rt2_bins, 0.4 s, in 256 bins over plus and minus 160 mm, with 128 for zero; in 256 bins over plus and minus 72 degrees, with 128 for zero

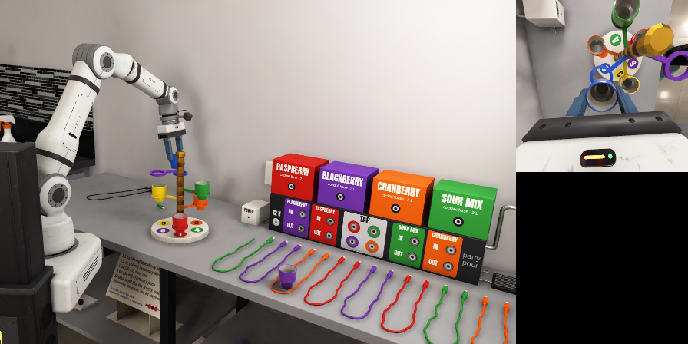R 542 -287 1128, -8 -15 -99, -88 47 0, 52. Base. Camera -1110 -522 1518, 97 -5 -26, -4 -100 5

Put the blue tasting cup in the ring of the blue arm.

0 125 122 127 128 128 128 157 128 128 128
